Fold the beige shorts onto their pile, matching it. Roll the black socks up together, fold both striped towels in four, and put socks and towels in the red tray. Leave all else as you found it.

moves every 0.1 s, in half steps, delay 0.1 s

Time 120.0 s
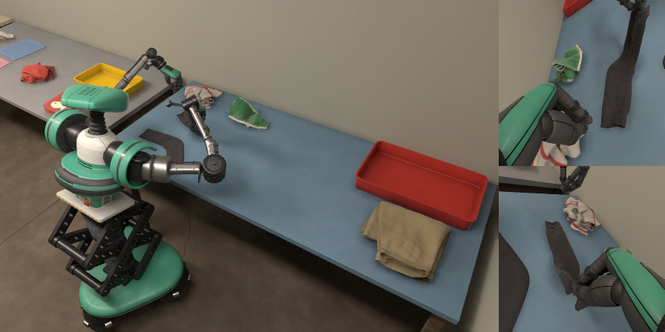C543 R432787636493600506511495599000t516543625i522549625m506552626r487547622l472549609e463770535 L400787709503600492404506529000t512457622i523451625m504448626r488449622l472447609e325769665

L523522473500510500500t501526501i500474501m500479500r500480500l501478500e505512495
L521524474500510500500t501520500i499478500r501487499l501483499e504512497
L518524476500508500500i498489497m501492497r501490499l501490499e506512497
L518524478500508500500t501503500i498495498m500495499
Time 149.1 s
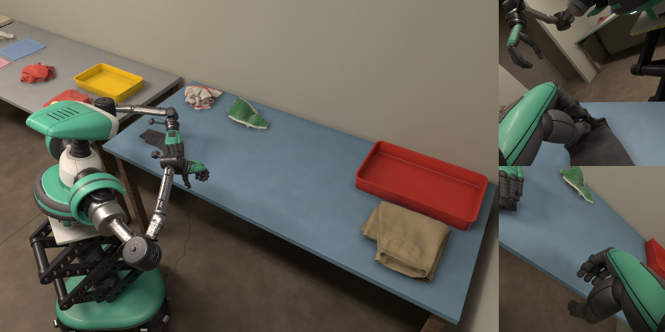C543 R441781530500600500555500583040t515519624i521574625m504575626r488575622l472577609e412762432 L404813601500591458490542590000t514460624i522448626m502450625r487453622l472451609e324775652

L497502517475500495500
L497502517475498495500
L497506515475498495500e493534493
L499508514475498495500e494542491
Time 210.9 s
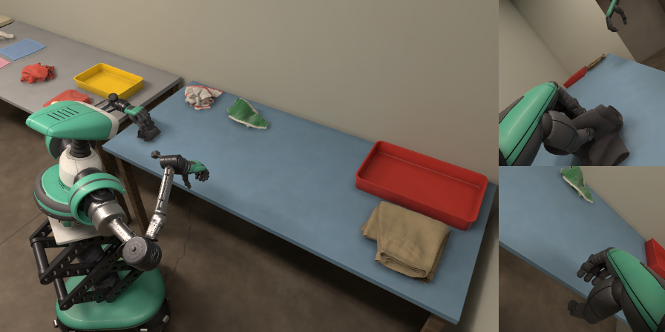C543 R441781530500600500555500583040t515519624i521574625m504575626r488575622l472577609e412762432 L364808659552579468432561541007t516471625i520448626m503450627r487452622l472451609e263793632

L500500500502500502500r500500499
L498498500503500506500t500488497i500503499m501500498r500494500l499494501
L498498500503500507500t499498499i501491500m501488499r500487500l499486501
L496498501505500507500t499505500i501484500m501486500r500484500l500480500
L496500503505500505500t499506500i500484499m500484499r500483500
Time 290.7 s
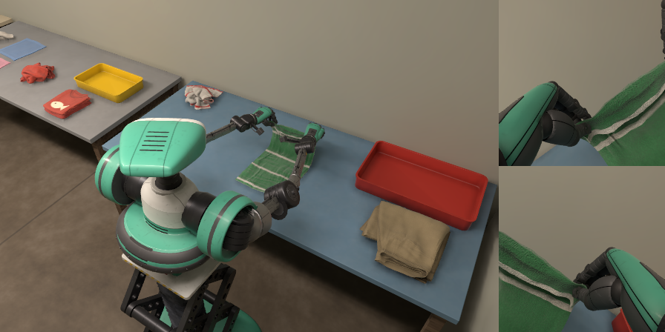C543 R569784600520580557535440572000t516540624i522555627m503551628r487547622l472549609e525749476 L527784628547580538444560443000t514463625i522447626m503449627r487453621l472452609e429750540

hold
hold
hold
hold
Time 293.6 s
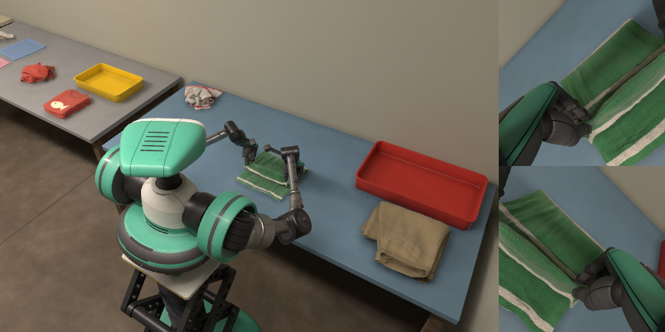C543 R539807557486598487543518588000t516540624i522554627m504551627r487547622l472549609e533764457 L497807586492598482432481429000t514463625i522448626m503450627r487454621l472452609e409764539

hold
R500500500
R500500500498500500500 L500498502498500500500
R503494504496500501500 L503494504496500503500
R506488509494500503500 L503488507495500505500
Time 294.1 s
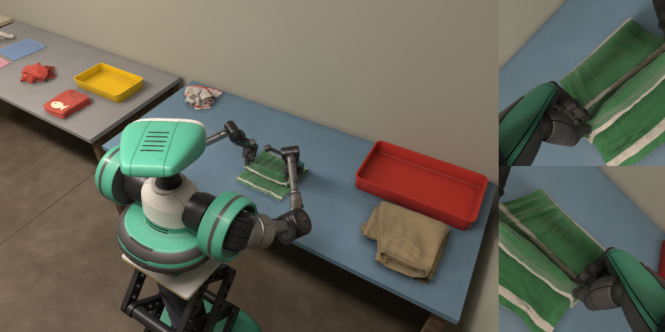C543 R539807557485598486543519588000t516540624i522554627m504551627r487547622l472549609e533764457 L497807586492598481432481429000t514463625i522448626m503450627r487454621l472452609e409764539

R509484513493500503500 L506484509495500507500
R507484513493500503500 L504484511495500507500
R508484511493500503500 L504486511493500505500
R506486509493500503500 L504486509493500505500
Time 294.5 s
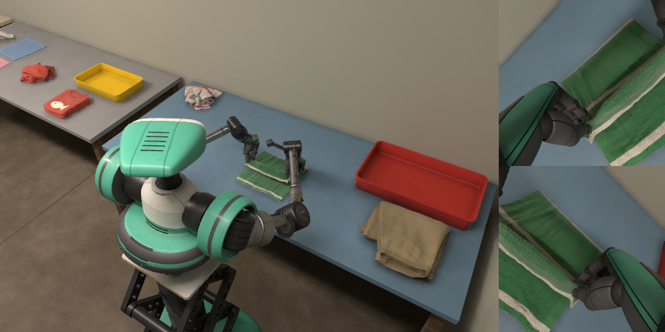C543 R540804559483597481542524587000t516540624i522554627m504551627r487547622l472549609e532760462 L498804588488597478433475430000t514463625i522448626m503450627r487454621l472452609e413761540

R505490505 L503490506
L500494502
hold
R500498500
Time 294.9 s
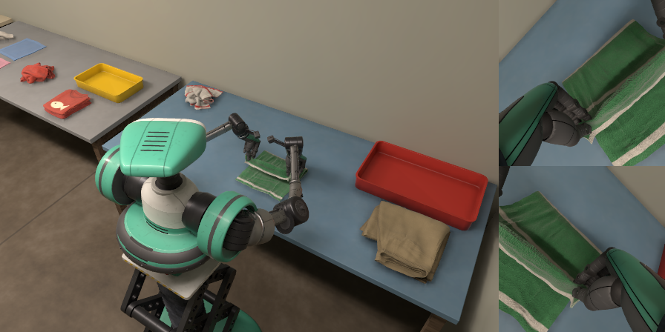C543 R541802560482596479542527587000t516540624i522554627m504551627r487547622l472549609e532758465 L499803589486596475433472431000t514463625i522448626m503450627r487454621l472452609e416759541

hold
Rt505539478i497476488m501488492r500503501l499503501 Lt506459478i497524488m502512493r500496501l499497501
Rt501514493i499498498m500506498r500512501l497513503 L500500500t503483493i499503498m501493499r499487502l496486503
Rt499482500i499520499m501524499r497531501l498526502 Lt501514500i500478501m500476500r499473502l498473502
Rt499468500i499524499m500533500r500532500l501531499 Lt500528500i499473500m500467500r499468500l501470499
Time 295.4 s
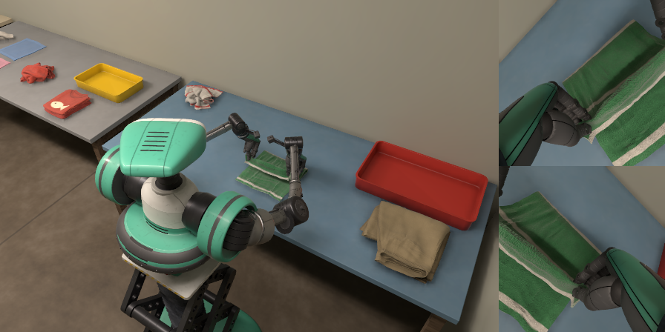C543 R541802560482596479542527587000t516541624i522556627m503553626r487551622l471554611e532758465 L499802589486596475433473431001t514463625i522447626m504447627r487448622l471447610e416759541

Rt499464501i499524498m501526499r501521499 Lt500533500i499476498m501475498r501479499
Rt500482500m501511499r502510498l502511498 Lt500517499i500486498m501489498r502490498l502489498
Rt500496500i500505500l501504499 Li500494499r501496499l501495499
Lt500499500
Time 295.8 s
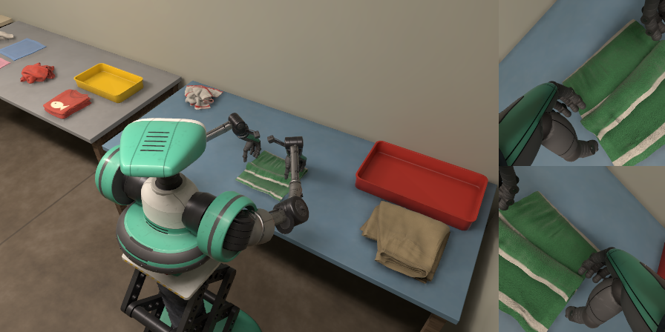C543 R541802560482596479542527587060t515508624i521583625m504584625r487582622l472584610e532758465 L499803589486596475433472431059t515491624i521419625m504416625r487419622l472417610e416759541

hold
Ri500499500
hold
R500500498502500500500 L500498498502500500500
R497500494504500499500 L497498496504500497500
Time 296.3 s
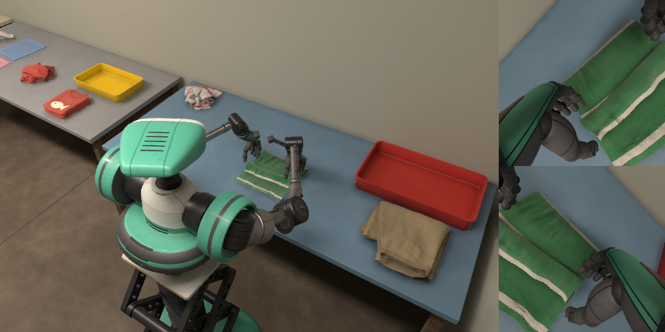C543 R541802560482596479542527587059t515510625i521583626m504584626r487584621l472586609e532757465 L499802589486596475433472431059t515490624i521416625m504416625r487416622l472414609e416759541

R494500491504500497500 L495500493504500497500
R492498489504500497500e511506482 L492500489503500495500
R492498489504500497500 L491500487
R491498487504500499500 L490498488504500497500
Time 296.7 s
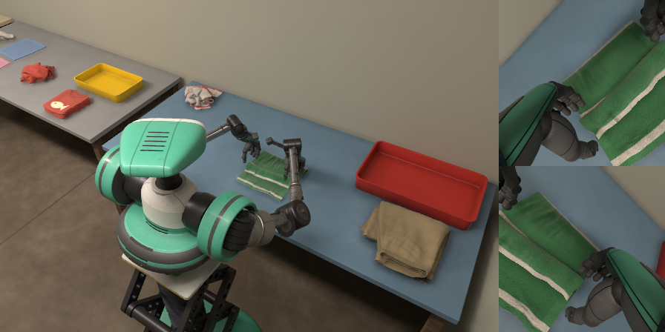C543 R540802559484597481543524587059t515510625i521583626m504584626r487584621l472586609e533759462 L498802587488597478432476430059t515490624i521416625m504416625r487416622l472414609e413760541

R489500484504500499500 L491500483504500497500
R490500481504500499500 L488500482504500497500
R488498480504500499500 L486500478501500496500
R486500478504500497500 L486498478501500496500
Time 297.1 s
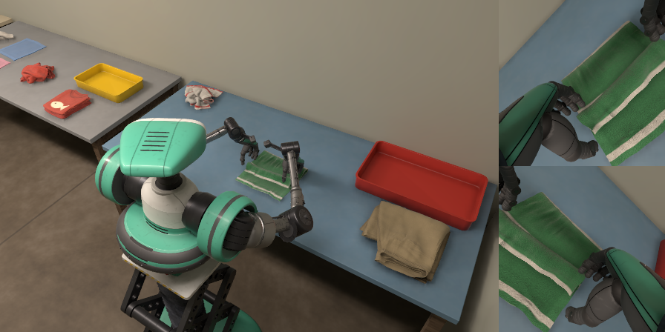C543 R538802556484598484543521588059t515510625i521583626m504584626r487584621l472586609e535761458 L496803584490598480432479430059t515490624i521416625m504416625r487416622l472414609e409763540

R483500477504500497500 L483500477504500497500
R481500473504500497500 L483498473504500497500e467508498
R480498471504500499500 L480500471502500498500
R480498469504500499500 L480498469502500498500
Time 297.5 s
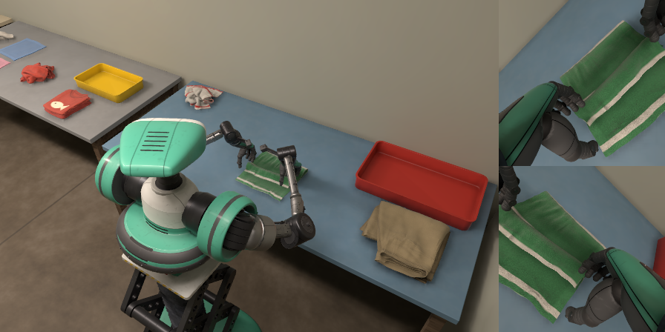C543 R535802551486598487543518588059t515510625i521583626m504584626r487584621l472586609e536764452 L492802580493598483432482429059t515490624i521416625m504416625r487416622l472414609e403766539

R480500469504500499500 L480500467502500498500
R480500469504500497500 L478498468504500497500
R478500470504500499500 L480500467503500495500
R483498475 L483500475
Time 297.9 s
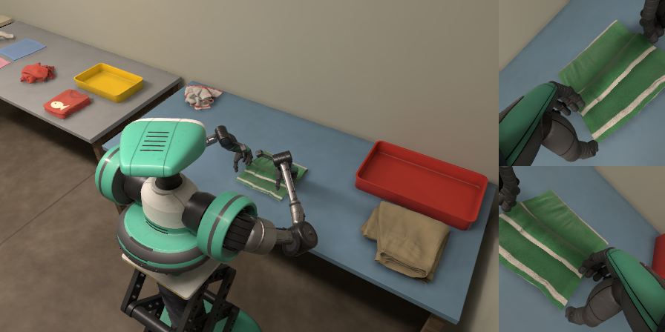C543 R531802545488599490543514589059t515510625i521583626m504584626r487584621l472586609e537767446 L488802573494599485432485429059t515490624i521416625m504416625r487416622l472414609e396768538

hold
R499500496 L498498498
R500500500500500500500
hold
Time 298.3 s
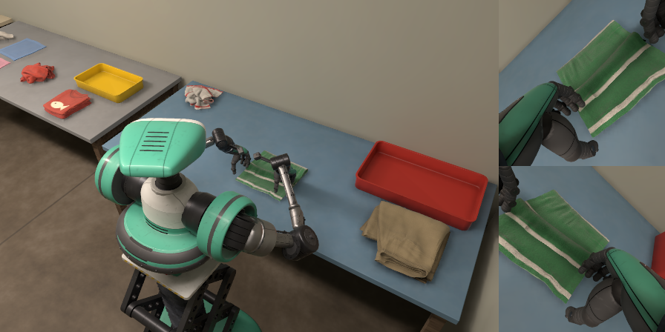C543 R529802543487599491543514589059t515510625i521583626m504584626r487584621l472586609e538768442 L487802571496599485431486429059t515490624i521416625m504416625r487416622l472414609e392769537

hold
hold
R500500500
R508502519502502500500t500505500i500495500m500495500r500495500l500496500 L512500510502498498500t500494500i500505500m500505500r500505500l500505500
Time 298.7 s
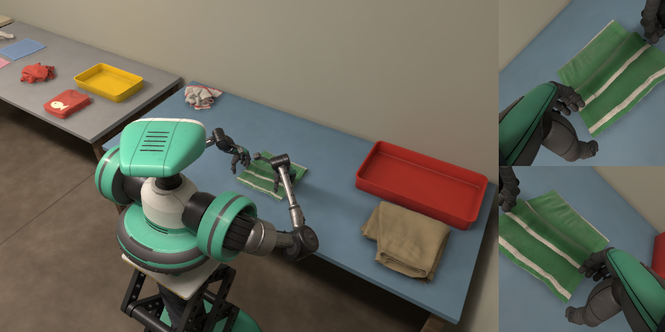C543 R529802542487599491544514589059t515510625i521583626m504584626r487584621l472586609e538768442 L487802571496599485431486429059t515490624i521416625m504416625r487416622l472414609e392769537

R521502549508504499500 L534502530505496493500
R529506570514506497500i500495500m500495500r500495500l500496500 L549506544508492488500t500495500i500505500m500505500r500505500l500505500
R532510571516506497500t500501500i500499500m500499500r500497500l500497500 L550510548508490486500t500496500i500505500m500505500r500505500l500505500
R528514562515506495500t500508499i500495499m500497499 L542512541508490486500t500496500m500505500
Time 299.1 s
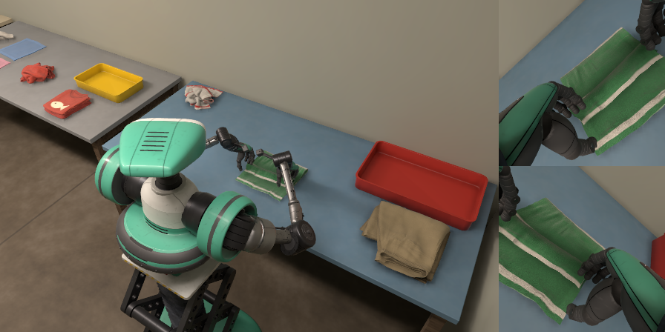C543 R533803552488599497546508588049t515514625i521578626m504578626r487579621l472581609e536768447 L494803577501599488434492426048t515484624i521422625m504422625r487422622l472420609e397769537

R526514552515506495500t500501500i500499500m500498500 L535512536510490486500t500496500m500501500l500502500
R522520541514506497500t500504500i500497500m500498500 L528518529510492488500t501486498i500507499m500503499
R518526531512504498500t500498500i500501500m499500500 L521528525507494493500t500498500i500502500m500501500
R514534522t500499500i500501500 L514534520503498495500t500503500i500499500
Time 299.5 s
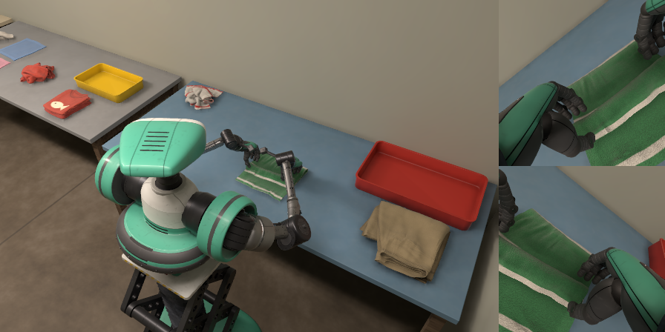C543 R538807563490599506549499587043t515518624i521575625m504576625r487578621l472580609e533767453 L501807584510599494438501422033t516475624i521428625m504426625r487425622l472423609e402770536

R509540515 L509538515
R505538507 L505538507
R500534502 L502534502
R500530500m501500500 L500528500
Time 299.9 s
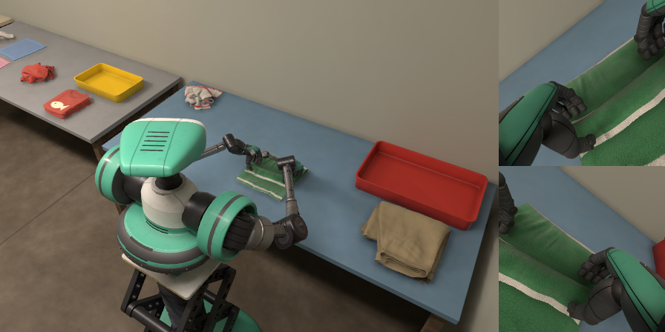C543 R540814566491599508550497587045t515517624i521576625m503577625r487578621l472580609e530768455 L503814587511599494438502421040t515480624i521426625m504426625r487425622l472423609e405771534

R500526498 L500526500
R500518500 L500518500
hold
L498506498
